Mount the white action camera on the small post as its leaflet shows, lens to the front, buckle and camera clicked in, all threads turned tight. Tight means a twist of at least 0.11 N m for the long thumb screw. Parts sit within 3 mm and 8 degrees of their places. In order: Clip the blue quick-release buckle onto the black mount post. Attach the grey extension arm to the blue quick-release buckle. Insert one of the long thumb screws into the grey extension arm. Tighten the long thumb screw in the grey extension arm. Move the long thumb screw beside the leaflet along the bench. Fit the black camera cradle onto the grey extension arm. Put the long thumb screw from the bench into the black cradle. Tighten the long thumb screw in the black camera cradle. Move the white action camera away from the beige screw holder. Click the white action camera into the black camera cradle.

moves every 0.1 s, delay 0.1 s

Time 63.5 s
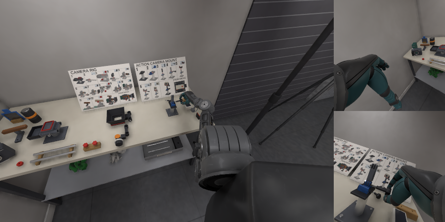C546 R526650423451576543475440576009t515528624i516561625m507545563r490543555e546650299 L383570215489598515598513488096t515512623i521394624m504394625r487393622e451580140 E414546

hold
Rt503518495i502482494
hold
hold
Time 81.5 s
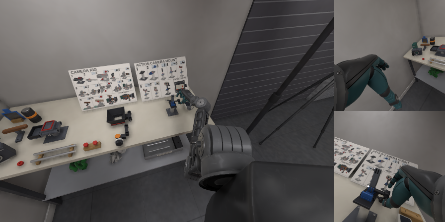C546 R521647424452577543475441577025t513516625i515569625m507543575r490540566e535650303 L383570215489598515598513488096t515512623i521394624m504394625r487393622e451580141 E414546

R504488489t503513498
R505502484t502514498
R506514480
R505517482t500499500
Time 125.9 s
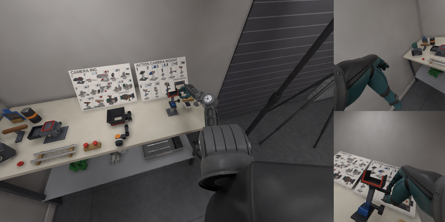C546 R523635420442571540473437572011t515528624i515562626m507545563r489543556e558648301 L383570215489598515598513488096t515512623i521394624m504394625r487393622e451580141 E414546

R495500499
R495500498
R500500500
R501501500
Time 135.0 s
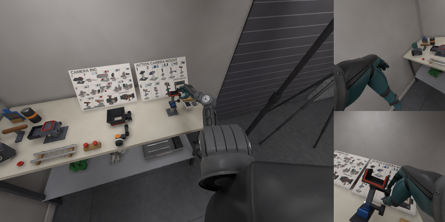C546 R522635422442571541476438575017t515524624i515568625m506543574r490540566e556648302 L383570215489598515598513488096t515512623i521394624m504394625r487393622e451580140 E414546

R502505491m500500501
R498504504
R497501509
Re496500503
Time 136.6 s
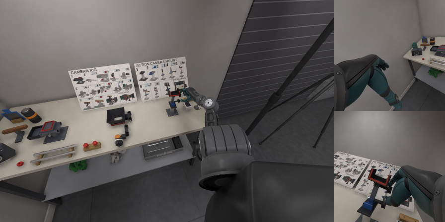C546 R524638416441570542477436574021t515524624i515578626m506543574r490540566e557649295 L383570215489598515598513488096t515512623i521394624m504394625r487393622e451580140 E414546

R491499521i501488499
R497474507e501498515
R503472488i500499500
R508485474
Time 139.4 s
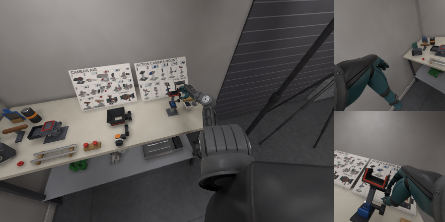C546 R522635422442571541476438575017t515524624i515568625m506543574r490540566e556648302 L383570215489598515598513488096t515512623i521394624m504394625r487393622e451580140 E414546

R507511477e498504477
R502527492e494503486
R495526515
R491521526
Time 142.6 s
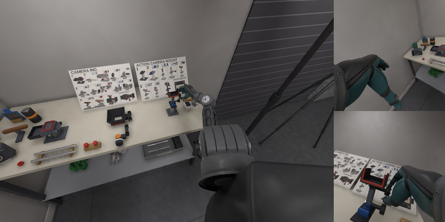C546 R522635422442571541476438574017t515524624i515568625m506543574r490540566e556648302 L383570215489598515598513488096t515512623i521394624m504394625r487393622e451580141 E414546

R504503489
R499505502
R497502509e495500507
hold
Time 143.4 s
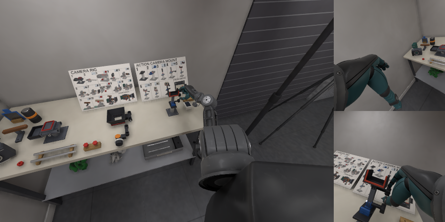C546 R523636420442571540476438575017t515524624i515569625m506543575r490540566e555648300 L383570215489598515598513488096t515512623i521394624m504394625r487393622e451580141 E414546

hold
R502491493
R504484487
R504488487
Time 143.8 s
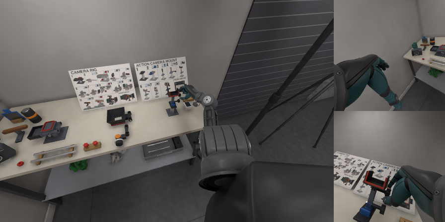C546 R523633419442571541476438575017t515524624i515569625m506543575r490540566e556648299 L383570215489598515598513488096t515512623i521394624m504394625r487393622e451580140 E414546

R502502491
R501519496
R500530501
R496528514
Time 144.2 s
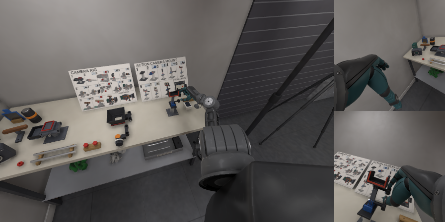C546 R524636416442570541477437574018t515524624i515572625m506543575r490540566e556649296 L383570215489598515598513488096t515512623i521394624m504394625r487393622e451580140 E414546

R490520525i500495500
R491504521i499491500
R496478507i500491500e501498515
R504473488i500498500e504500497
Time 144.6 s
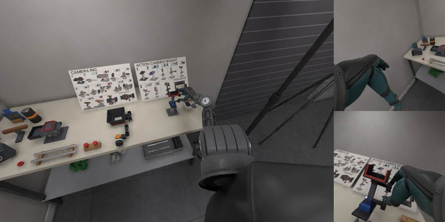C546 R522639423442570540476438575017t515524624i515570625m506543574r490540566e555648301 L383570215488598515598513488096t515512623i521394624m504394625r487393622e451580141 E414546

R508485475e504502481
R508510477i500501500e501503477
R502527492
R495527514
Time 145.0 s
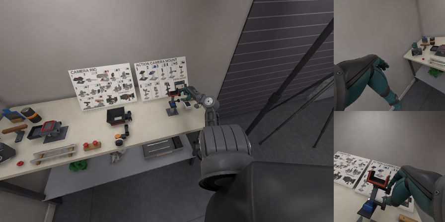C546 R524636415442570541477438575019t515524624i515572626m506543574r490540566e556649296 L383570215489598515598513488096t515512623i521394624m504394625r487393622e451580141 E414546

R490521527i500494499
R491505521i500489499
R494486507i500487499
R503474487i500495499
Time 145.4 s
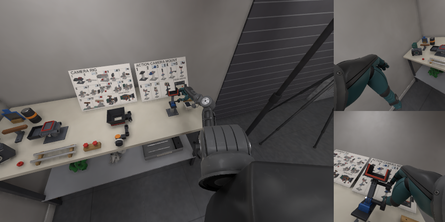C546 R522639423442570541477437574017t515524624i515570625m506543574r490540566e555648301 L383570215488598515598513488096t515512623i521394624m504394625r487393622e451580141 E414546

R509484475i499500500
R508509478i500502500
R502527492e493503486
R494527514
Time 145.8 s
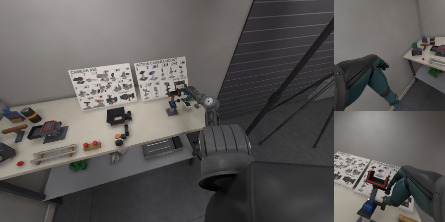C546 R524634416442571541476438575016t515524624i515568625m506543574r490540566e557649296 L383570215489598515598513488096t515512623i521394624m504394625r487393622e451580141 E414546

R490521527
R490504522i500492500
R495480507i500492500
R504473488i500498500
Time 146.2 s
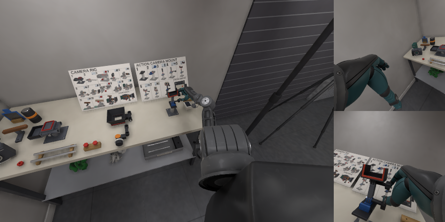C546 R522639423442570541477438575017t515524624i516569625m506543574r490540566e555648301 L383570215488598515598513488096t515512623i521394624m504394625r487393622e451580141 E414546

R508485475i499500500
R507510477
R502527492
R495527514e491501506
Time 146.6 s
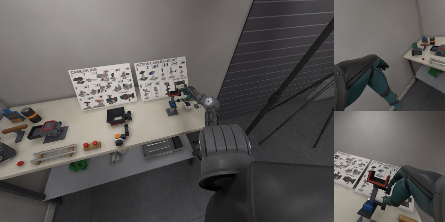C546 R524636415442570541477437574019t515524624i515573626m506543574r490540566e557649296 L383570215489598515598513488096t515512623i521394624m504394625r487393622e451580141 E414546

R491521527e491499522
R490505522i500492500e496498524
R493487508i500490499
R502479491i500496500
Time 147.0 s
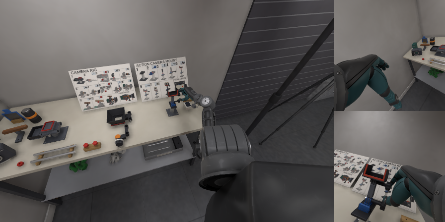C546 R522639423442570541477437574017t515524624i515570626m506543574r490540566e554649301 L383570215488598515598513488096t515512623i521394624m504394625r487393622e451580141 E414546

R507491482i500501500
R504502489i500501500
R498504502i500501500
R496502509
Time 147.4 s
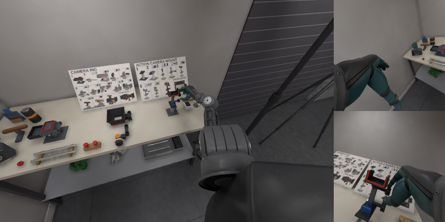C546 R523635418442571541477438575017t515524624i515569625m506543574r490540566e556649298 L383570215489598515598513488096t515512623i521394624m504394625r487393622e451580141 E414546

hold
hold
hold
hold
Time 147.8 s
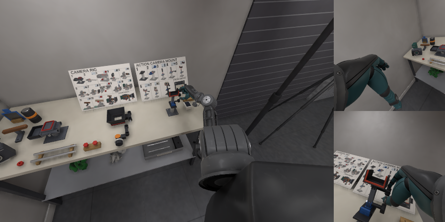C546 R522636420442571540476438575017t515524624i515569625m506543575r490540566e555648300 L383570215489598515598513488096t515512623i521394624m504394625r487393622e451580141 E414546

hold
hold
Rt500505500i500495500
hold
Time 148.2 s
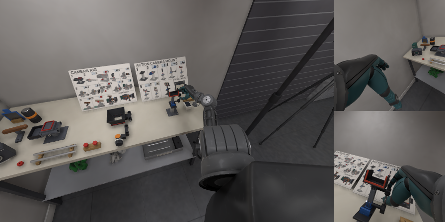C546 R523636420442571540476438575017t515524624i515569625m506543575r490540566e556648300 L383570215489598515598513488096t515512623i521394624m504394625r487393622e451580141 E414546

Rt500505500i500495500
Rt500504500i500494500
Rt501507498i501491498m500500499
Rt502523492i504476491m500500497r500500498
Rt504536483i507464481r500500497
Rt504539480i507463479m500500497
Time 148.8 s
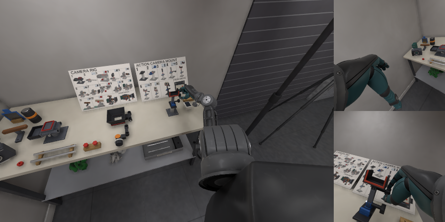C546 R523636420442571541476438575010t515529624i515564626m506543574r490540566e556648300 L383570215489598515598513488096t515512623i521394624m504394625r487393622e451580141 E414546

Rt505540480i507462479m500500497r500500497
Rm500500497r500500497
Rm500500497
Rm500500497r500500497
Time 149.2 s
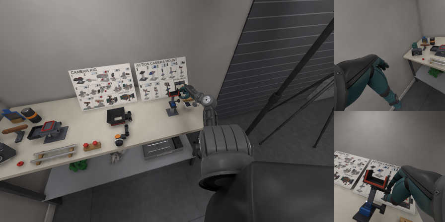C546 R522636420442571541476438575008t515530624i516563625m506543570r490540561e555648300 L383570215489598515598513488096t515512623i521394624m504394625r487393622e451580141 E414546

hold
Rm500500497r500501497
R500500501497500499500
R500500501494500498500m500500497
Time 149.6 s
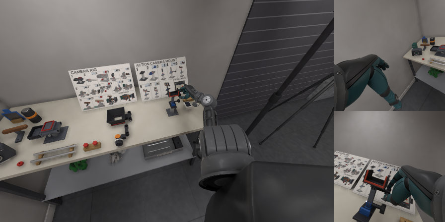C546 R523636420442571541476438575008t515530624i516563625m506544566r490540558e555648300 L383570215489598515598513488096t515512623i521394624m504394625r487393622e451580141 E414546

R500499501492500497500m500501498r500501499
R500499501491500497500
R500499501489500497500
R500499501489500497500m500501499r500501499
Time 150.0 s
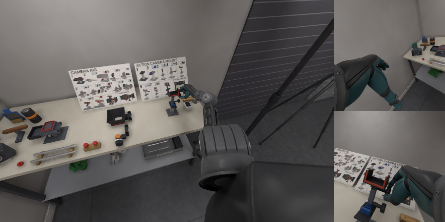C546 R523636420444576534475446580008t515530624i516563625m506544563r490542557e558647303 L383570215489598515598513488096t515512623i521394624m504394625r487393622e451580140 E414546

R500499500491500497500
R500500500494500498500
R501500499495500498500
R501500499495499498500
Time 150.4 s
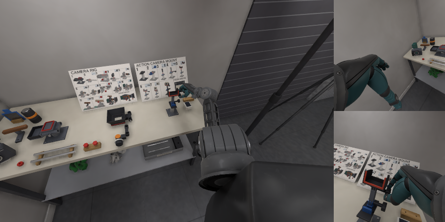C546 R522635421447581525474456586009t515530624i516563625m506545563r490543556e560645307 L383570215489598515598513488096t515512623i521394624m504394625r487393622e451580140 E414546

R501500500495499498500
R501500500495500499500
R501500500495500499500
R501500499495500498500
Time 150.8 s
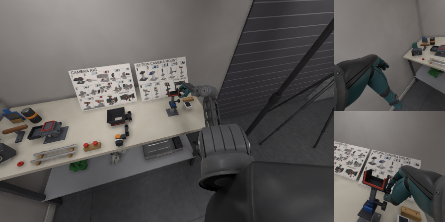C546 R522635421448583520472461588009t515530624i516563625m506545563r490543556e562644310 L383570215489598515598513488096t515512623i521394624m504394625r487393622e451580140 E414546

R500500499501500500500
hold
R501501498
hold
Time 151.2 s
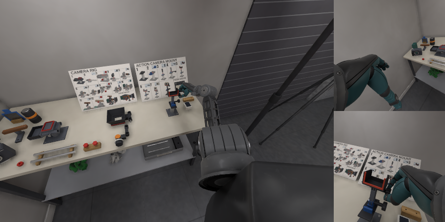C546 R522635421448583520473462589009t515530624i516563625m506545563r490543556e561644310 L383570215489598515598513488096t515512623i521394624m504394625r487393622e451580141 E414546

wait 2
Rt504530488i505472488
Rt501509498i501491498
Rt500499500i500501500
Rt500497500i500503500
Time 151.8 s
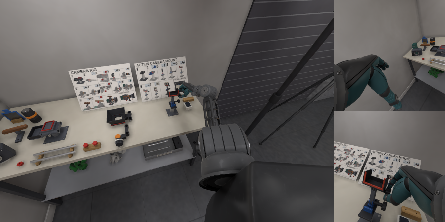C546 R522635421448583520473462589010t515529624i515563625m506545563r490543556e561644310 L383570215489598515598513488096t515512623i521394624m504394625r487393622e451580140 E414546

Rt500494500i500505500m500500501r500500501
Rt500489500i500511500m500500502r500498505
Rt500492500m500499507r500499505
Rt500497500i500505500m500498507r500499505
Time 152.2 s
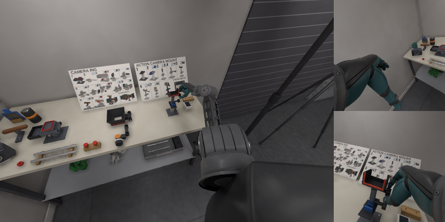C546 R522636421448583519473463589019t515523625i515569625m506545563r490542557e562644310 L383570215489598515598513488096t515512623i521394624m504394625r487393622e451580141 E414546

Rm500499508r500499505
Ri500498500m500500505r500499505
Rm500500504
hold
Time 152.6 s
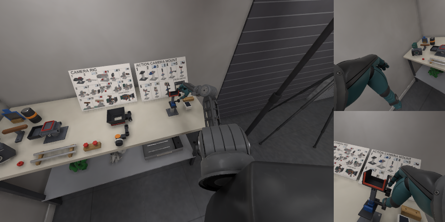C546 R522636421448583519473463589024t515520625i515574625m506544572r490540564e562644310 L383570215489598515598513488096t515512623i521394624m504394625r487393622e451580141 E414546

hold
R512495502t500493500i499507500
R524491505499500501500t500481500i499519500
R535497511494499503500t500477500i500523500
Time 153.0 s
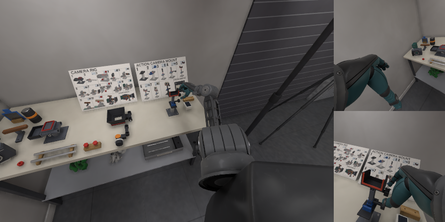C546 R525634421448583519473463589028t515517625i515577626m506543574r490540566e562644311 L383570215488598515598513488096t515512623i521394624m504394625r487393622e451580141 E414546

R538510515488498505500
R536525517484498507500
R531537516482497508500
R526545515482497509500
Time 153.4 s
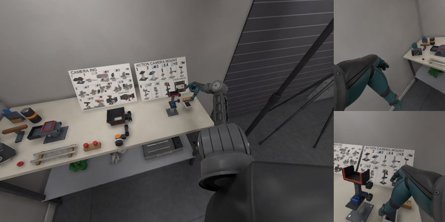C546 R539640427442581504473477593059t515496625i515597625m506543574r490540566e568639318 L383570215489598515598513488096t515512623i521394624m504394625r487393622e451580140 E414546

R523546514483498508500
R519543512486498506500
R515537510489498504500
R511527507492499503500
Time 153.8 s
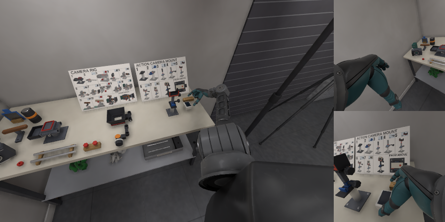C546 R548658431434573483470495595060t515496625i515597625m506543574r490540566e570632328 L383570215489598515598513488096t515512623i521394624m504394625r487393622e451580141 E414546

R507519504495500502500
R503510502
hold
R500500500500500499500
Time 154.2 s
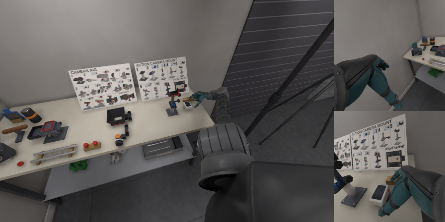C546 R550664433432570478470500595060t515496625i515597625m506543574r490540566e570628334 L383570215489598515598513488096t515512623i521394624m504394625r487393622e451580141 E414546

hold
hold
R496506499
R493511499
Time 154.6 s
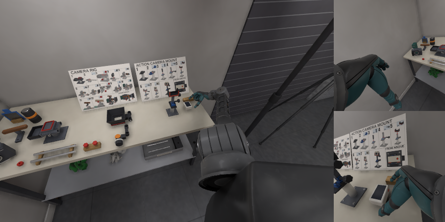C546 R550665433433571478470501595060t515496625i515597625m506543574r490540566e570628334 L383570215489598515598513488096t515512623i521394624m504394625r487393622e451580141 E414546

R491514498
R492512498
R494508498
R497504499
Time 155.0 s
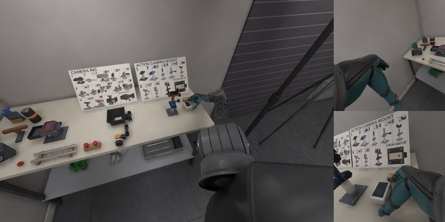C546 R547670432433571478470500595060t515496625i515597625m506543574r490540566e568629334 L383570215489598515598513488096t515512623i521394624m504394625r487393622e451580141 E414546

hold
R500501500
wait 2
Rt501504500i500495500
hold
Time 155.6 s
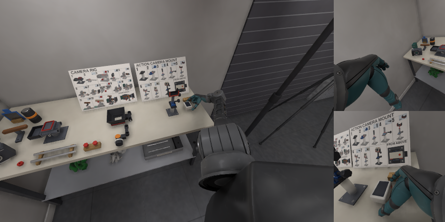C546 R546670432433571478470500595060t515496625i515597625m506543574r490540566e568630333 L383570215489598515598513488096t515512623i521394624m504394625r487393622e451580141 E414546

Rt500504500
Rt500504500i500496500
Rt500504500i500496500
Ri500496500
Rt500503500i500496500
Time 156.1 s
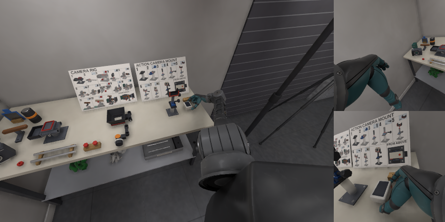C546 R546670432433571478470500595048t515503625i515589626m506543574r490540566e568630333 L383570215489598515598513488096t515512623i521394624m504394625r487393622e451580141 E414546

Rt500504500i500496500
Ri500496500
Rt500503500i500495500
Rt500503500i500495500
Rt500503500i500501500
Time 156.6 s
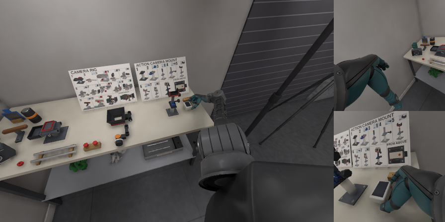C546 R546670432433571478470500595042t515507625i515585626m506543574r490540566e568630333 L383570215489598515598513488096t515512623i521394624m504394625r487393622e451580141 E414546

Rt500506500i500493500
Rt501522498i502478497m500500497r500500498
Rt502536493i503463491r500500497
Rt502540491i504461489m500500497
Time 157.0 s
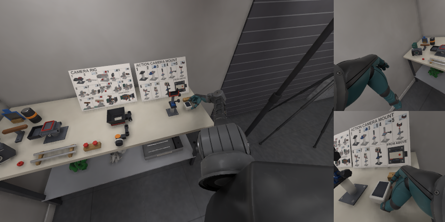C546 R546670432433571478470500595039t515509625i515582625m506543573r490540565e568630333 L383570215489598515598513488096t515512623i521394624m504394625r487393622e451580141 E414546

Rt503542490i505459488m500500497r500500497
R500500500m500500497r500500497
Rm500500497
Rm500500497r500500497
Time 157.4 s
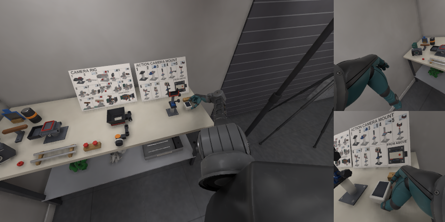C546 R546670432433571478470500595038t515510625i515582625m506544569r490541561e568630333 L383570215489598515598513488096t515512623i521394624m504394625r487393622e451580141 E414546

hold
R500498500500500499500m500500497r500501497
R499486499500500497500
R498474496501499494500m500500497r500501498
R495471491501497484500
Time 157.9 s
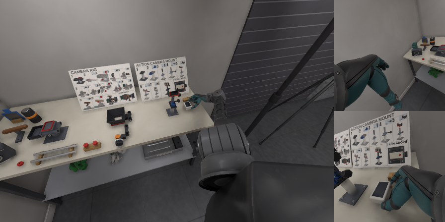C546 R546669432434572478470501595038t514510625i515582625m506544565r490541557e568630333 L383570215489598515598513488096t515512623i521394624m504394625r487393622e451580141 E414546

R491478485501495474500
R487484481501494469500m500501499r500502499e516499487
R487487479501493468500e516497490
R490485474502493468500
